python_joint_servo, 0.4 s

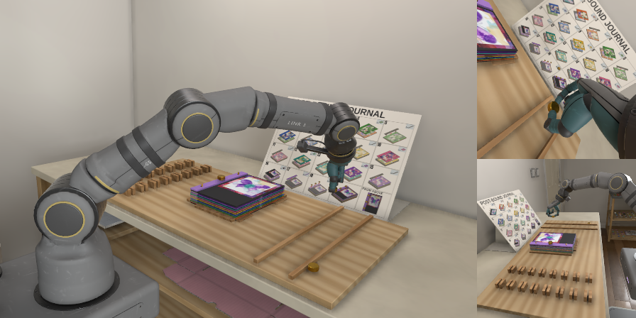R joints 42 45 17 56 18 56 -56, 591 -244 922, 1 -1 -100, 96 28 1, 8, tips 15 24 91, 16 52 92, 6 38 53. Torso joints 440. Base. Camera -265 -634 1254, 75 60 -28, 64 -77 5
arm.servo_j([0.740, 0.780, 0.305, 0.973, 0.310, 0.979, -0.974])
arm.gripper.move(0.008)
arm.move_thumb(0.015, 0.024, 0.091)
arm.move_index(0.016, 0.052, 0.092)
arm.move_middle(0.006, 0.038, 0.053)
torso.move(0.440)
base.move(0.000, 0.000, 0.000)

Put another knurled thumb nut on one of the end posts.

arm.servo_j([0.632, 0.738, 0.447, 1.077, 0.305, 1.063, -1.186])
arm.gripper.move(0.000)
arm.move_thumb(0.016, 0.031, 0.088)
arm.move_index(0.017, 0.044, 0.088)
